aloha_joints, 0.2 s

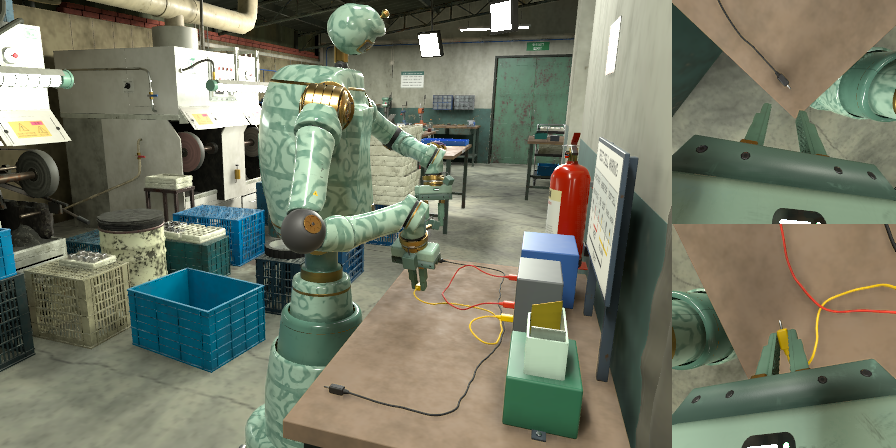R joints -2 43 -31 128 66 -92 5, 288 -179 53, 13 32 -94, 93 -37 0, 13. L joints 47 63 -71 130 85 -87 21, 327 221 122, 6 -18 -98, -94 -35 1, 36. Torso joints 365. Base. Camera 284 -1446 510, -16 96 -23, 99 16 0
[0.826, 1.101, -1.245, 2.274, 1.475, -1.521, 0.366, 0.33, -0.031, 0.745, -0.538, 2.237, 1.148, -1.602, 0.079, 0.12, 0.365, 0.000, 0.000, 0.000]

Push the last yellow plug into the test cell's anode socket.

[0.835, 1.093, -1.242, 2.244, 1.520, -1.501, 0.162, 0.33, -0.170, 0.869, -0.383, 2.252, 1.145, -1.464, 0.114, 0.00, 0.367, 0.000, 0.000, 0.000]
